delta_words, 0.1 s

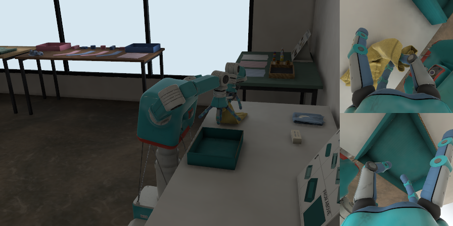R 216 638 1554, 0 100 -1, -28 -1 -96, 32, tips 0 -23 123, 97 0 108, 0 23 123, -96 0 109. L 298 661 1817, -16 93 -32, -41 -36 -84, 1, tips 0 8 124, 75 0 122, 0 -7 120, -85 0 117. Base. Camera 781, -1 35 94, 100 4 0

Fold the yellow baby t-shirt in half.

R right 0 open 1t500500500i500500500m500500500r500500500 L right 10 up 7 away 21 tipnear 5 tipleft 2 close 1t500477483i500500500m500527479r500500500 B500500500
